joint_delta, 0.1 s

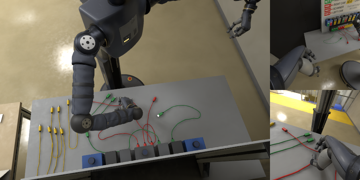R joints 62 50 -111 104 -77 73 97, 239 -243 30, -29 -32 -90, -74 68 0, 8, tips 17 30 107, 18 63 108, 6 43 74, -10 40 66, -21 39 60. L joints 55 66 -36 55 112 -96 -41, 501 490 296, -29 -37 -88, -79 62 0, 15, tips 15 -25 124, 15 -68 125, 7 -43 74, -10 -40 66, -22 -39 60. Torso joints 853. Base. Camera 547 -451 1108, -26 31 -91, 75 66 1

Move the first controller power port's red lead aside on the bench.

R494503499502497493499500t500500500i500500500m500500500r500500500l500500500 L500500500501500500500499t500501500i500500500m500500500r500500500l500500500 B500500500
